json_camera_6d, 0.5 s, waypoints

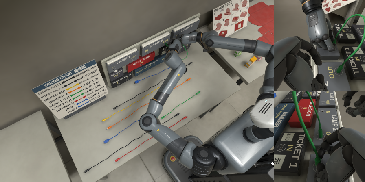R 282 -353 1296, -46 -34 82, -88 27 -38, 0, tips 15 35 108, 25 56 109, 6 44 65, -13 41 58. L 201 -282 1189, -38 -33 87, -76 65 -8, 9, tips 17 -29 107, 25 -64 109, 6 -44 75, -13 -40 67. Base. Camera 1279, 0 -43 -90
{"right": {"position": [0.282, -0.353, 1.296], "rotation": [0.089, 0.901, 0.424, -0.885, 0.267, -0.382], "gripper": 0.000, "thumb": [0.015, 0.035, 0.108], "index": [0.025, 0.056, 0.109], "middle": [0.006, 0.044, 0.065], "ring": [-0.013, 0.041, 0.058]}, "left": {"position": [0.201, -0.282, 1.189], "rotation": [0.535, 0.687, 0.492, -0.756, 0.649, -0.084], "gripper": 0.009, "thumb": [0.017, -0.029, 0.107], "index": [0.025, -0.064, 0.109], "middle": [0.006, -0.044, 0.075], "ring": [-0.013, -0.040, 0.067]}, "base": [0.000, 0.000, 0.000]}

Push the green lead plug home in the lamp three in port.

{"right": {"position": [0.277, -0.358, 1.299], "rotation": [0.087, 0.901, 0.426, -0.885, 0.267, -0.383], "gripper": 0.000, "thumb": [0.021, 0.058, 0.093], "index": [0.023, 0.034, 0.092], "middle": [0.006, 0.045, 0.063], "ring": [-0.013, 0.042, 0.057]}, "left": {"position": [0.201, -0.282, 1.189], "rotation": [0.536, 0.687, 0.491, -0.756, 0.649, -0.084], "gripper": 0.009, "thumb": [0.017, -0.028, 0.107], "index": [0.026, -0.064, 0.109], "middle": [0.006, -0.044, 0.075], "ring": [-0.013, -0.040, 0.066]}, "base": [0.000, 0.000, 0.001]}
